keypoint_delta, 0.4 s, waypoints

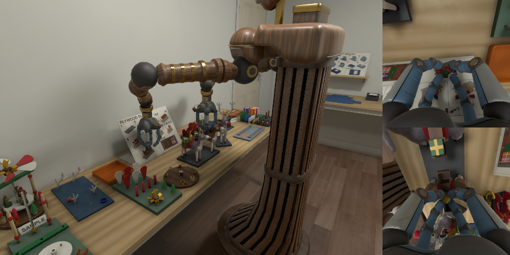R 91 531 1400, 0 100 0, 2 0 100, 20, tips 0 -19 179, 20 0 179, 1 20 180, -20 0 178. L -267 599 1296, 1 100 0, 4 0 -100, 34, tips 0 27 178, 27 0 179, 0 -26 178, -26 0 179. Base. Camera 711, -1 35 93, 100 2 0

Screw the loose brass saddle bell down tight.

R502501500500499491499499508t500494499i505500499m500505499r494500500 L500500500501500496500500504t500500500i500500500m500500500r500500500 B500500500
